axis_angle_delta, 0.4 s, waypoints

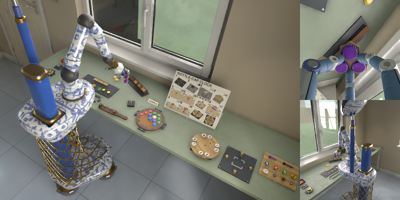R 485 -110 161, 56 -14 -82, 82 -5 57, 31, tips 0 -22 147, 21 12 147, -21 12 147. Base. Camera -749 -1048 1352, 64 35 -69, 53 -84 6

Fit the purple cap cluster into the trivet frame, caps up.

position: -4.0 -11.1 0.0; rotation: 0.23 -0.16 -0.96 27.9; gripper: 1.7; thumb: 0.0 1.2 -0.5; index: -1.5 -0.9 -0.8; middle: 1.5 -0.8 -0.7
base: 0.0 0.0 0.0
